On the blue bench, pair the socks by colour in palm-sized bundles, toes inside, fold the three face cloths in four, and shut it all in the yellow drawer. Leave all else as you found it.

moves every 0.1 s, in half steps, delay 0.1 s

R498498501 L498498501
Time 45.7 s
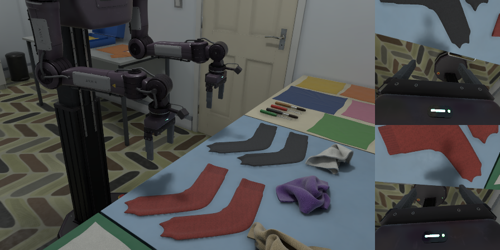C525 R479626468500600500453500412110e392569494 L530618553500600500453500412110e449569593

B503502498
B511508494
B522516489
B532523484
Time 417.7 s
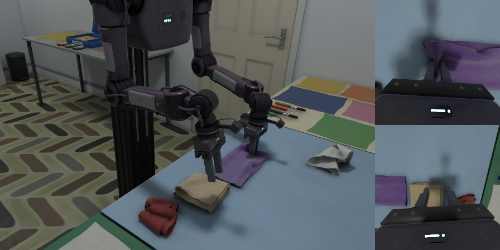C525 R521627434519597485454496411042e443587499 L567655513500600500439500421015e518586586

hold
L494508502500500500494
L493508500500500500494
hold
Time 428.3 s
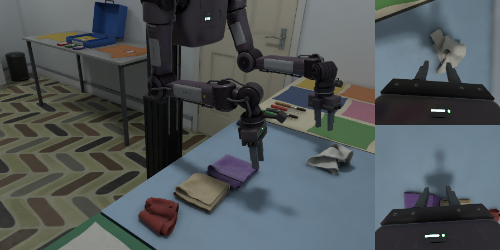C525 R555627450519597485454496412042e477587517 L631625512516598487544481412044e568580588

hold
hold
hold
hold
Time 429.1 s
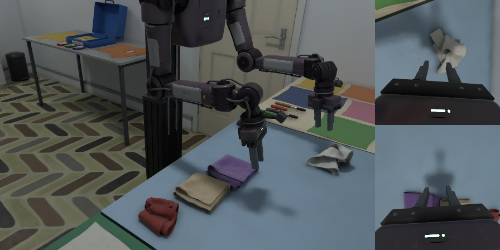C525 R556627451520597485454496411042e477587516 L631626513516598487544481412044e568580588

R549504544499492496500 L516492538502512499500
R548506545499492496500 L513492537502510499500
R549508544498490494500 L513492533502510499500
R548508542500490493504 L510492529502512499500
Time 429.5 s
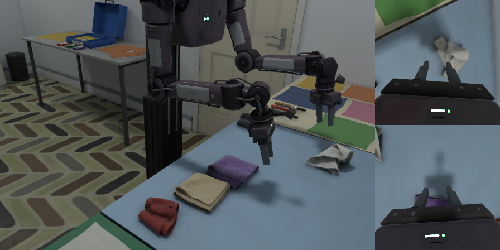C525 R567629460524596486460497408046e477587514 L635624520516598487536482409044e567581589

R549508544501492494500 L508494529502512499500
R553506546499492496500 L508496529502510499500
R557508548499490496500 L508498526503510498500
R559508551501490494500 L508498526502508499500
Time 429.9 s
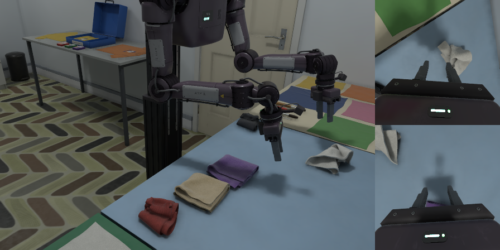C525 R579631470528595488466498406050e479587511 L637623527516598487528483406044e565582590

R564506558501492494500 L507498524502508499500
R566506561499492496500 L504498524502510499500
R568508560499492496500 L504498524502508499500
R567510559499492496500 L503498522502508499500
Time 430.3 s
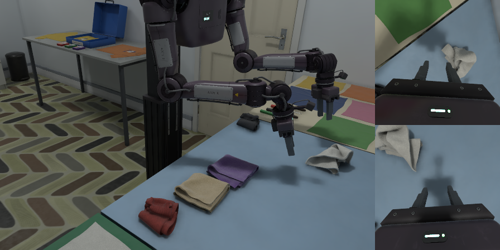C525 R594633483532594490473499404050e486585508 L639623532516598487521484404044e565582591

R563510554499492496500 L503498522502508499500
R556512546501492494500 L502498521502508499500
R547514533501490494500 L501498519502510499500
R539520522499492496500 L498498518501508497500
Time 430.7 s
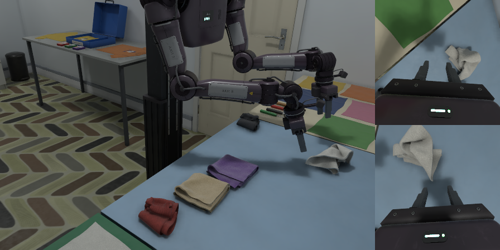C525 R608636494535593492479500402050e497583507 L640623537516598487515485402044e563583591

R530536509 L497498517501504497500
R522548500 L496498515
R511532498 L497498509
R501508497
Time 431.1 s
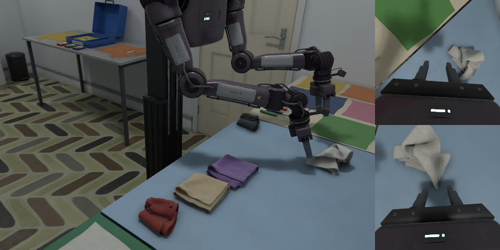C525 R614645496536593492481499402050e504580506 L640623540517598487512485402044e562583592

hold
hold
hold
hold
L499498498
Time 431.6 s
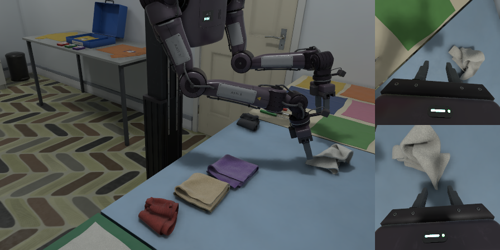C525 R614645496537593493481500402050e504580506 L640623540517598487512485402044e562583592

L498498497
R497498499
hold
hold
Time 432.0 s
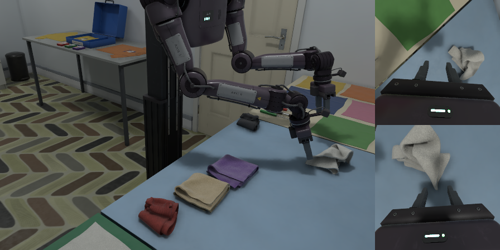C525 R614645496537593493481500402050e504580506 L640623540517598487512485402044e562583592

R509520496
R520542494500498500497
R521546495 L498498501
R515538494
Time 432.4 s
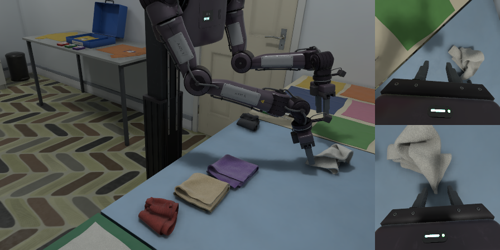C525 R617651495537593493482500402050e508578506 L640623540517598487512485402044e562583592

R506520498
hold
hold
R497498499500500500488
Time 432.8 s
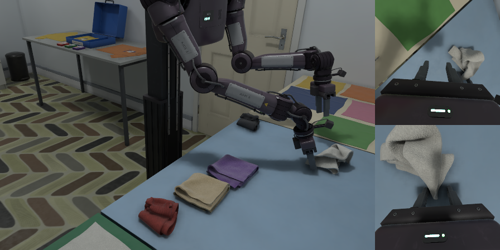C525 R619655494537593493482500402047e513576506 L640623540517598487512485402044e562583592

R497498499
hold
hold
R497498499502500499488
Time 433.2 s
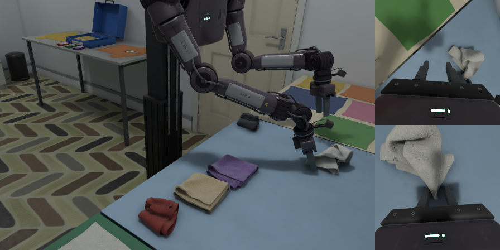C525 R619655494537593493482500402035e513575506 L640623540517598487512485402044e562583592

hold
hold
hold
R497498499500500500488
hold
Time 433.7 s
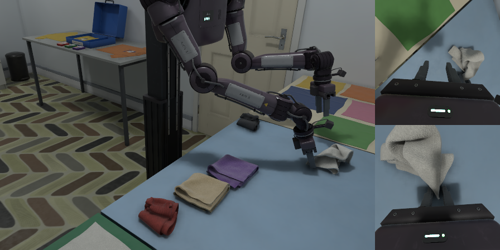C525 R619655494537593494482500402023e513576506 L640623540517598487512485402044e562583592

hold
hold
R497498499499500498494
R497498499499500498494
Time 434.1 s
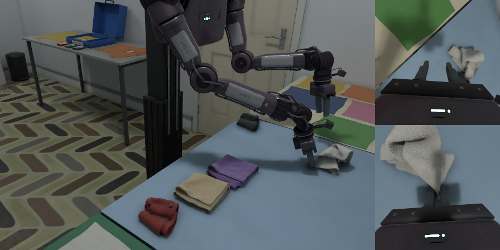C525 R619655494537593493482500402005e513575506 L640623540517598487512485402044e562583592

R496498501
hold
hold
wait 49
R492470498
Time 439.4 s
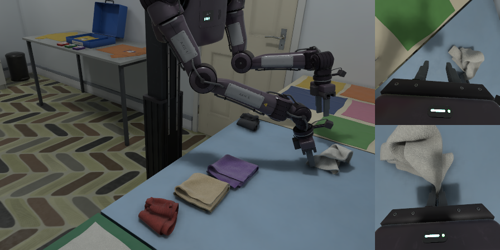C525 R619655494537593493482500402003e513576506 L640623540517598487512485402044e562583592

R486442497500502500500
R482434495499504498500
R481438494501504497500
R483440492499506496500
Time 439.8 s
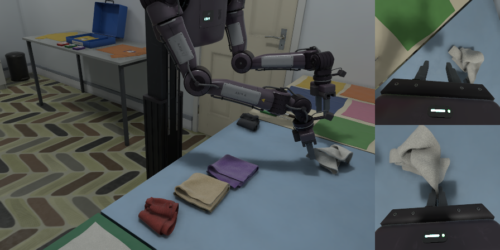C525 R617646494538592492481500402003e507579506 L640623540517598487512485402044e562583592

R484440494498506497500
R482440495498506497500
R481442494499506496500
R481442494499506496500
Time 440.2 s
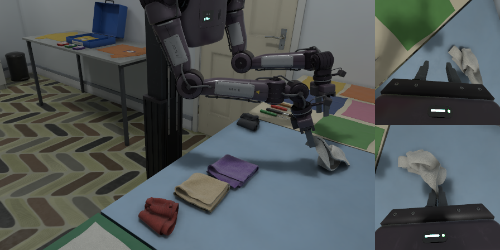C525 R614632492540591490476499403003e501581506 L640623540517598487512485402044e562583592

R481442494499506496500
R481442494500506493500
R481442494499508491500
R481442494499508491500
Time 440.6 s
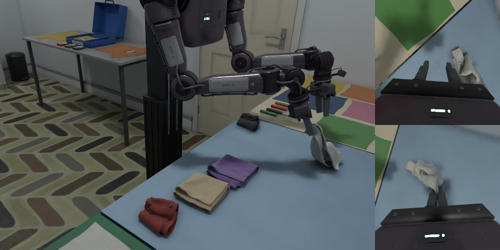C525 R610619491544589488472501404003e496583506 L640623540517598487512485402044e562583592

R478444493499508491500
R477444494499508491500
R478444496499508491500
R479446495500510490500
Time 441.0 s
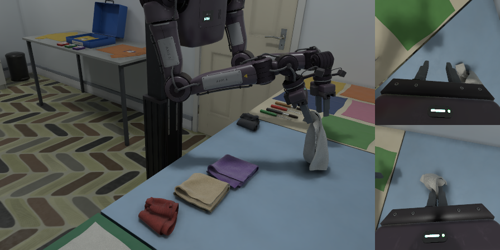C525 R606607490549586484466502406003e492584505 L640623540517598487512485402044e562583592

R479444495500510490500
R478446493499506491500
R479446495498506489500
R481448496497506488500
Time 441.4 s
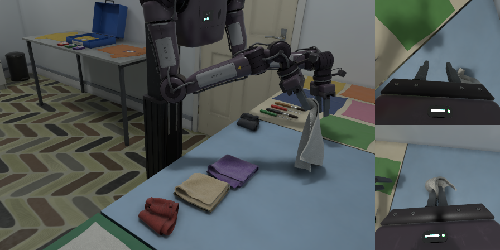C525 R601595488554582481461504408003e488584503 L640623540517598487512485402044e562583592

R481448496497506488500
R481450496498506487500
R481450496498506487500
R481450496497506488500
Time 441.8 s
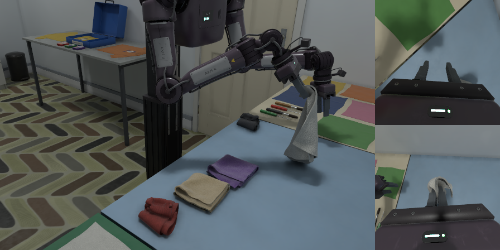C525 R598583487561576477457507410003e484584499 L640623540517598487512485402044e562583592

R483452497497506488500
R489472498
hold
hold
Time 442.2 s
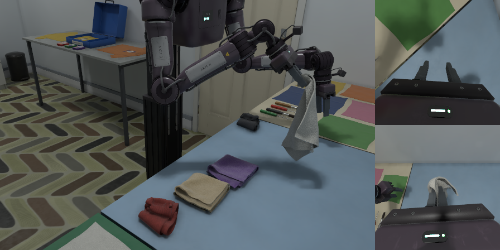C525 R594574486565571473454508412003e482583494 L640623540517598487512485402044e562583592

hold
R497498502
hold
hold
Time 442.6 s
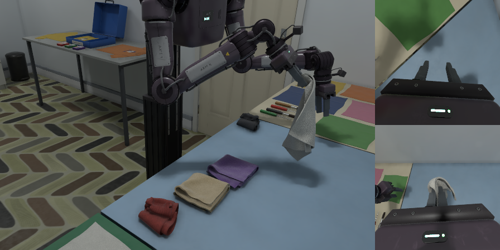C525 R594574486565571473454508412003e482583494 L640623540517598487512485402044e562583592

hold
hold
hold
R498498501
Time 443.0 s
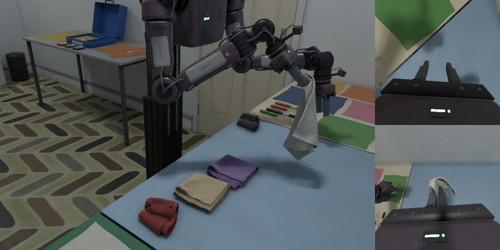C525 R594574486565571473454508412003e482583494 L640623540517598487512485402044e562583592

hold
hold
hold
hold
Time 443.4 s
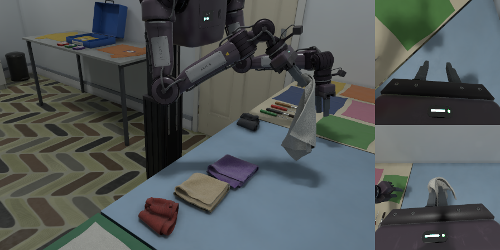C525 R594574487565571473454508412003e482583494 L640623540517598487512485402044e562583592

hold
hold
hold
hold
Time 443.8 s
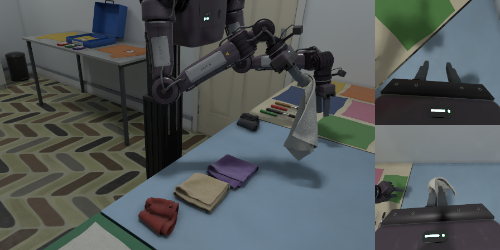C525 R594574487565571473454508412003e482583494 L640623540517598487512485402044e562583592

hold
hold
hold
hold
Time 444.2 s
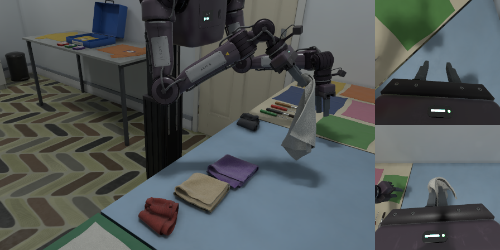C525 R594574487565571473454508412003e482583494 L640623540517598487512485402044e562583592

hold
hold
hold
hold
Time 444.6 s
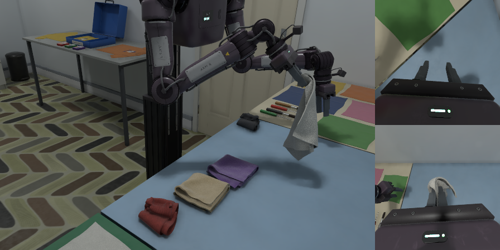C525 R594574487565571473454508412003e482583494 L640623540517598487512485402044e562583592

hold
hold
hold
hold
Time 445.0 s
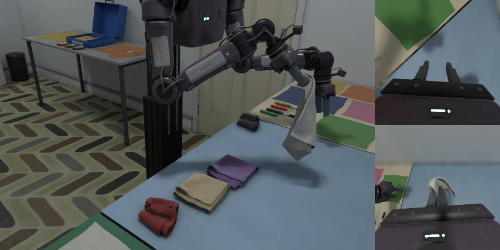C525 R594574487565571473454508412003e482583494 L640623540517598487512485402044e562583592

hold
hold
hold
hold
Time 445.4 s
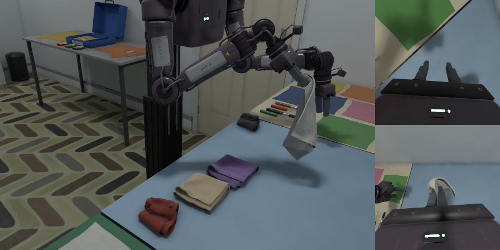C525 R594574487565571473454508412003e482583494 L640623540517598487512485402044e562583592

hold
hold
hold
hold
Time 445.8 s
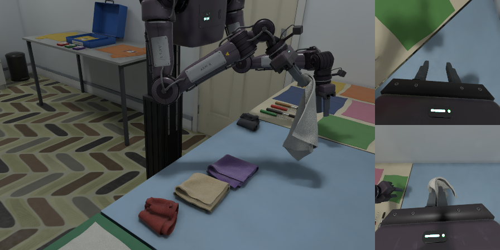C525 R594574487565571473454508412003e482583494 L640623540517598487512485402044e562583592

hold
hold
hold
hold
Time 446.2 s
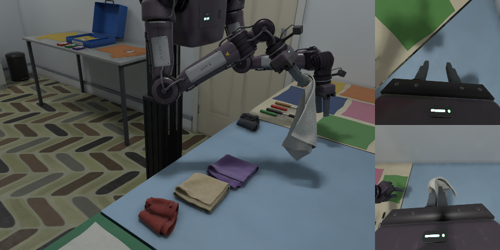C525 R594574487565571473454508412003e482583494 L640623540517598487512485402044e562583592

hold
hold
hold
hold
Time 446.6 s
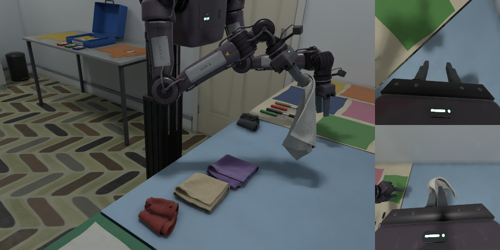C525 R594574487565571473454508412003e482583494 L640623540517598487512485402044e562583592

hold
hold
hold
hold
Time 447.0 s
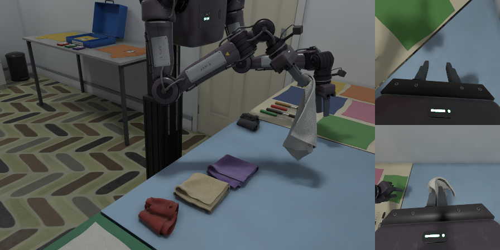C525 R594574487565571473454508412003e482583494 L640623540517598487512485402044e562583592

hold
hold
hold
hold
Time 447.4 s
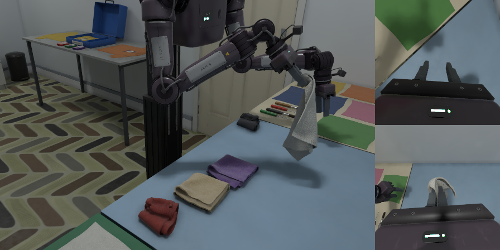C525 R594574487565571473454508412003e482583494 L640623540517598487512485402044e562583592

R527498511499492498500
R554498522497484499500
R561498526496482501500
R560498524496482501500
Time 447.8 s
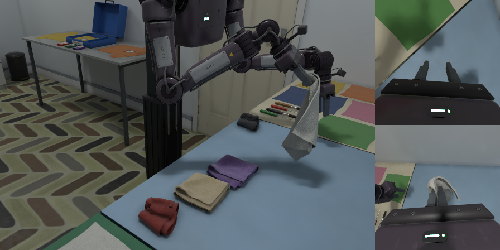C525 R600574489567571476460508409003e487583497 L640623540517598487512485402044e562583592

R557498524496480501500
R553498524496480501500
R554500526496482501500
R557502526496486501500
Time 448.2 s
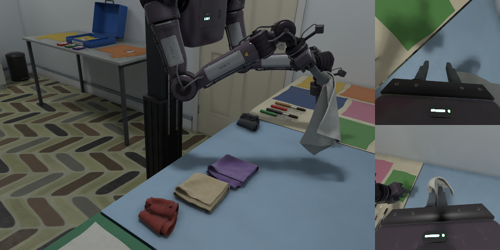C525 R614574494569571484473504404003e498582504 L640623540517598487512485402044e562583592

R560506527497486499500 L497498499
R556508525497486499500
R541510521497486499500e533484502
R525514515497488499500e519488496
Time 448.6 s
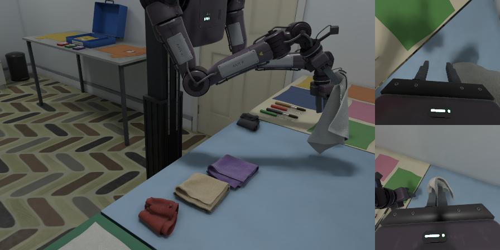C525 R628576500570571490484501401003e508578507 L640623540517598487512485402044e562583592

R503522508498492501500e504498499
R486528505501498502500e490506500
R471540508502500503500
R464546510501500504500
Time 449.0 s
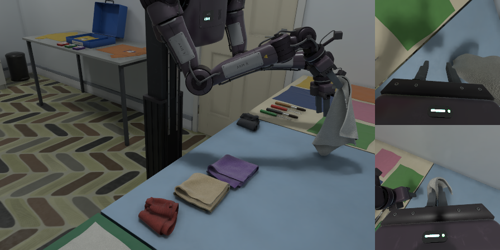C525 R630581502569572493490500401003e509578506 L640623540517598487512485402044e562583592

R459548511501500504500
R457548512501498504500
R456544511501498504500
R456540511500500507500
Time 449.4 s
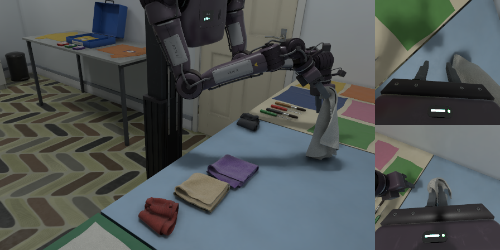C525 R622592505567574494490500400003e500582505 L640623540517598487512485402044e562583592

R454538510500500507500
R451536509502500506500
R446538510502500506500
R445538511500500507500
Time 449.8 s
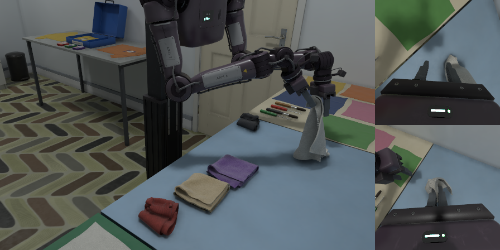C525 R612601507563577494490500400003e491584505 L640623540517598487512485402044e562583592

R445538511500500507500
R446538510500500507500
R446540510502500506500
R445540508502500506500
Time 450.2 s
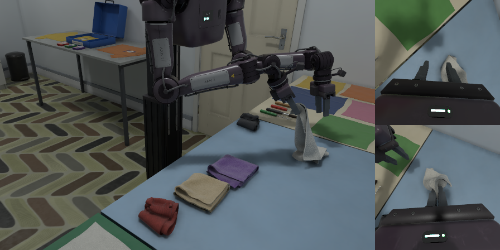C525 R600610509559581494490500400003e480586504 L640623540517598487512485402044e562583592

R445542508502500506500
R446544510502498506500e457500508
R445546511503498508500e457498508
R446544510502500506500e458496502
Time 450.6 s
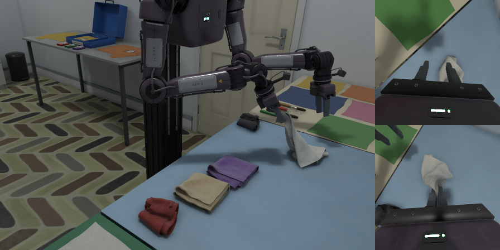C525 R589620511555583496491501400003e469586504 L640623540517598487512485402044e562583592

R445544508500500507500e457494498
R444546510500500507500
R444546510502500506500
R445548511502500506500
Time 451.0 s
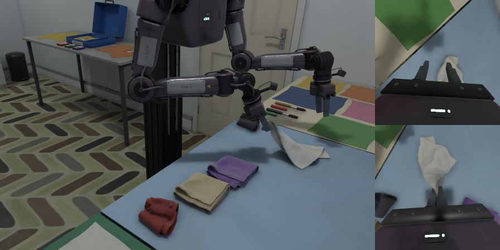C525 R577630513550586496490501400003e459584503 L640623540517598487512485402044e562583592

R445548511502500506500
R442550511502498506500
R444546510502498506500
R446540510502500506500
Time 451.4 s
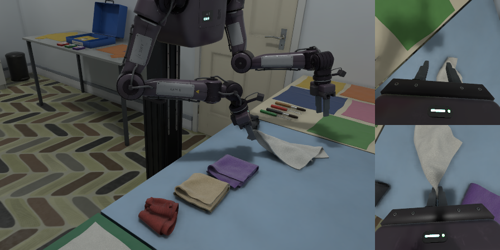C525 R564641515546589498491502400003e450581501 L640623540517598487512485402044e562583592

R449534511503500505500
R452530508502500503500
R454524507501500504500
R458518507501498504500
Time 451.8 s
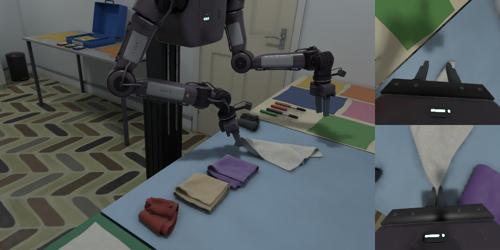C525 R553649517543590499491504400003e443578501 L640623540517598487512485402044e562583592

R475510503
R491504501501500502500
R498500501
hold
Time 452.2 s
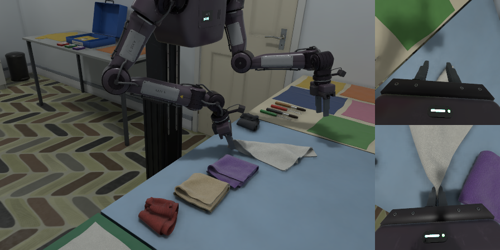C525 R548652518541591500491504400003e440576500 L640623540517598487512485402044e562583592

hold
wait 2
R499500503
hold
hold
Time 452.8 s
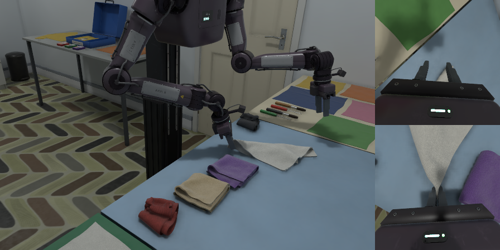C525 R548652518540591500491504400003e440577501 L640623540517598487512485402044e562583592

R498498501
hold
L488500489501506502500
L468506464503518501500
L457510447503526498500
L453512445504528499500
